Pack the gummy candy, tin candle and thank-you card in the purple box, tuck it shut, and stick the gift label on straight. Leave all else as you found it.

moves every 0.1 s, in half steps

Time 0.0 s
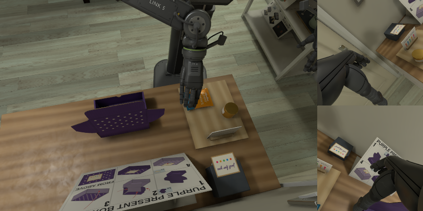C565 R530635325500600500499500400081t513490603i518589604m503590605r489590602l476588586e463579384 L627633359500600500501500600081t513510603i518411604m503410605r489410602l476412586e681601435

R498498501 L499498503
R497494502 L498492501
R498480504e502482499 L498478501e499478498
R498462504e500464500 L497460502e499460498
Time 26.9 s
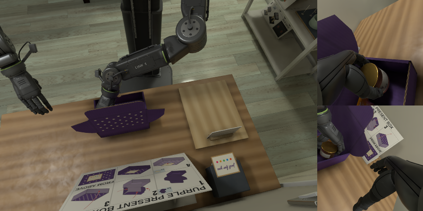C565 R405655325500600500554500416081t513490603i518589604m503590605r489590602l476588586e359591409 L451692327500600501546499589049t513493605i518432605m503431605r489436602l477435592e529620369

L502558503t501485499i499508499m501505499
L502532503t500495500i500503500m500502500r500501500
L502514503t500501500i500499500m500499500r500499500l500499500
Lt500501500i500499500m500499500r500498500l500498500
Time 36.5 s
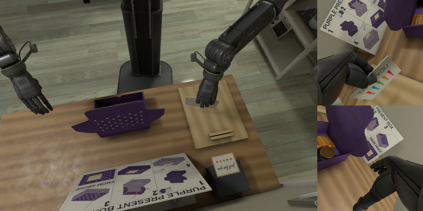C565 R405655326500600500554500416081t513490603i518589604m503590605r489590602l476588586e359591409 L542666333512599510534486593000t513466604i518455605m503456604r489458602l478458591e598597401

L414496554511546495500e479490469
L412498548513544494500e468488457
L412498541511544495500e461488449
L412500531512544497500
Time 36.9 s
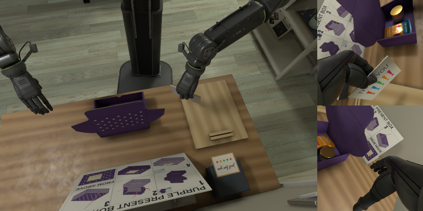C565 R405655326500600500554500416081t513490603i518589604m503590605r489590602l476588586e359591409 L527665341519597513558479579000t513466604i518455605m503456604r489458602l478458591e594595394

L411500522512544497500
L409502512511542495500
L407502503511542495500
L407502491509544496500i499509497r500501500
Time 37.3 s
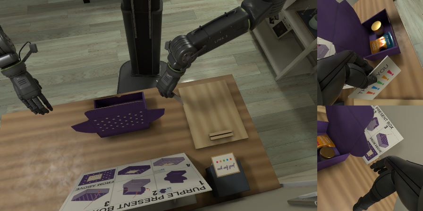C565 R405655325500600500554500416081t513490603i518589604m503590605r489590602l476588586e359591409 L511666342525596514575471559000t513466604i518455605m503456604r489458602l478458591e583594383

L407502484509544496500e411498437
L406502477509544496500
L406502472509542496500
L406502472509542496500
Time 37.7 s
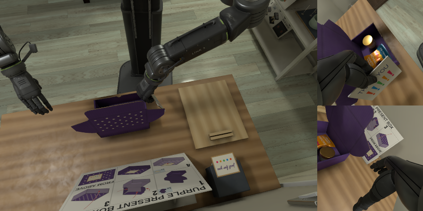C565 R405655325500600500554500416081t513490603i518589604m503590605r489590602l476588586e359591409 L494666338532594513587466535000t513466604i518455606m503456604r489458602l478458591e567595373

L406504472509542496500
L407504474509544496500
L411502476509542496500
L438500484505528497500
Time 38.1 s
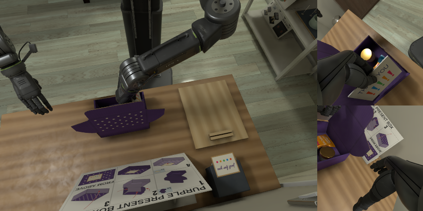C565 R404655325500600500554500416081t513490603i518589604m503590605r489590602l476588586e359591409 L478667333538592510592461509000t513466604i518455606m503456604r489458602l478458591e547599366

L471500493502514499500
hold
hold
hold
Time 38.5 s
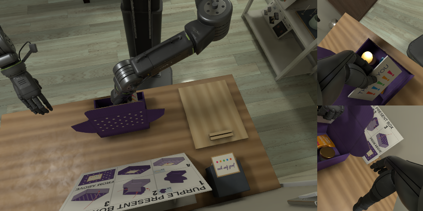C565 R405655326500600500554500416081t513490603i518589604m503590605r489590602l476588586e359591409 L476667332538592509592461506000t513466604i518455606m503456604r489458602l478458591e542601365

hold
hold
L503534505499498506500e504516502
L506566505501498512500t500487495i499509496m501502499r501502499e505538504
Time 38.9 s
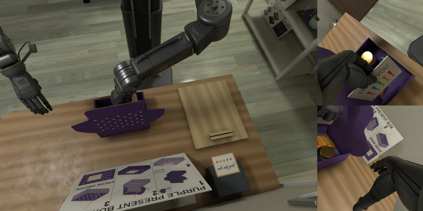C565 R404655326500600500554500416081t513490603i518589604m503590605r489590602l476588586e359591409 L476670332537593509593463507000t513466604i518455606m503456604r489458602l478458591e542601365

L508586504
L507584503
L504568502
L502550503t500490496i499507497r500501500
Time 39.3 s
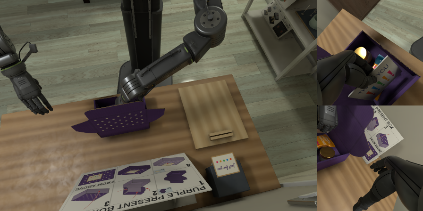C565 R405655325500600500554500416081t513490603i518589604m503590605r489590602l476588586e359591409 L476684332534594510594466507000t513466604i518455605m504456604r490458602l478458591e542610366

L499528503t500497499i500502499m500501500
L502512503t500501500i500499500m500499500r500499500l500499500
Lt500501500i500499500m500498500r500498500l500498500
Lt500502500i500498500m500498500r500497500l500497500
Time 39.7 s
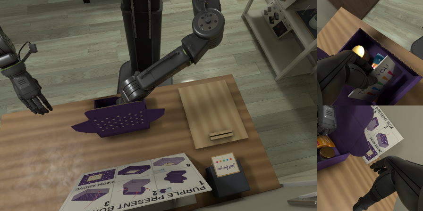C565 R405655326500600500554500416081t513490603i518589604m503590605r489590602l476588586e359591409 L476687332534594509594466507001t513468604i518453605m504455605r490457603l478457591e541612367

Lt500502500i500498500m500497500r500497500l500497500
L501498502t500505500i500494500m500494500r500493500l499493500
Lt499508500i500492500m500491500r500492500l499488500
Lr500493499
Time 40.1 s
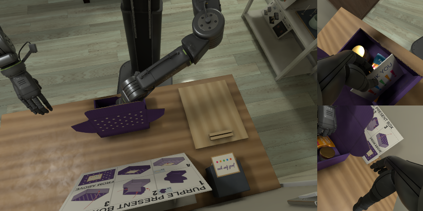C565 R405655325500600500554500416081t513490603i518589604m503590605r489590602l476588586e359591409 L476687332534594509594466507014t513474604i518447605m504447605r490449602l477448591e541612367

Lr500493500l500492500
hold
Lr500497500
L501500502
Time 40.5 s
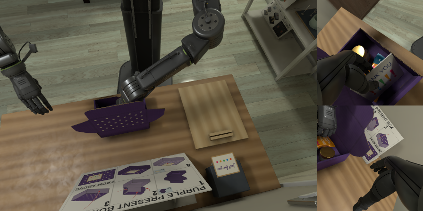C565 R405655325500600500554500416081t513490603i518589604m503590605r489590602l476588586e359591409 L476687332534594509594466507019t512477604i518445605m504445605r489444602l477442591e541612367

L494506502
L487514499
L482520498
L479522498
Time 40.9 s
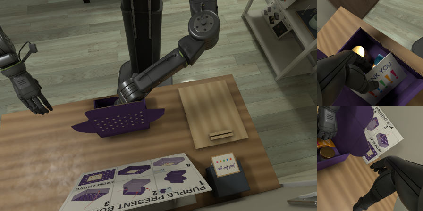C565 R405655325500600500554500416081t513490603i518589604m503590605r489590602l476588586e359591409 L474690332534594510594466507019t512477604i518445605m504445605r489444602l477442591e538614367

L480522499
L482520498
L489512498
L494506502
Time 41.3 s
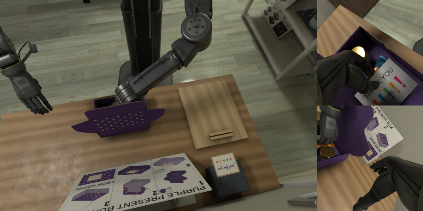C565 R404655325500600500554500416081t513490603i518589604m503590605r489590602l476588586e359591409 L471693331534594510594466507019t512477604i518445605m504445605r489444602l477442591e534617368

hold
hold
hold
L505476504498486508500t500501500i500499500m500499500r500499500l500499500
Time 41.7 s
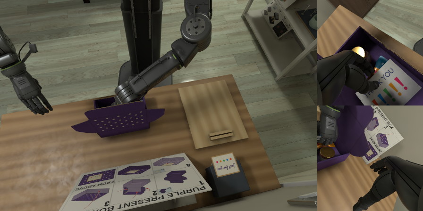C565 R405655325500600500554500416081t513490603i518589604m503590605r489590602l476588586e359591409 L470693331533594510594466507019t512477604i518445605m504445605r489444602l477442591e533617368

R508496504499500498500 L506454505496470515500e552468494
R539482507485502493500 L510438508496460519500e566456494
R574466512473506485500 L512438511495458521500t500501500
R599454517462508480500 L519442514496458522500
